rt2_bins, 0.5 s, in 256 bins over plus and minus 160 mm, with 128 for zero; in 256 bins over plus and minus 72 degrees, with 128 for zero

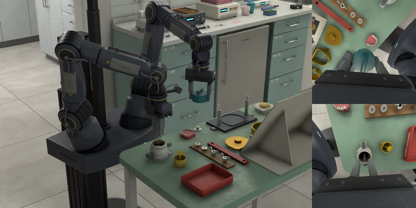R 408 -96 970, 0 0 -100, 98 -20 0, 23. L 410 153 1026, 0 0 -100, -93 -36 0, 61. Camera 1432 -1236 1742, -62 68 -40, 74 67 -1

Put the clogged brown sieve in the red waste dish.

0 129 127 111 128 128 128 202 128 128 128 128 128 128 144
